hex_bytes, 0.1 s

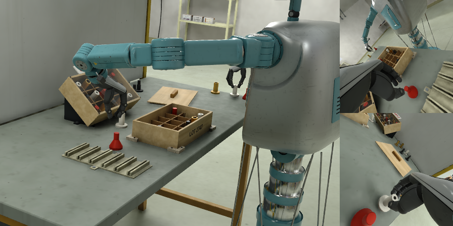R 379 566 2326, 0 100 1, -100 0 -3, 16, tips 15 32 124, 24 62 126, 7 62 125. L -146 495 1505, 0 100 0, -74 0 -67, 15, tips 15 -31 125, 23 -62 125, 7 -62 125. Base. Camera 628, 2 30 95, 100 -8 0

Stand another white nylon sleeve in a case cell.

86783F7D1800800800FDC800800800800800800800800800800800800800800800D5D800800800800800800800800800800800800
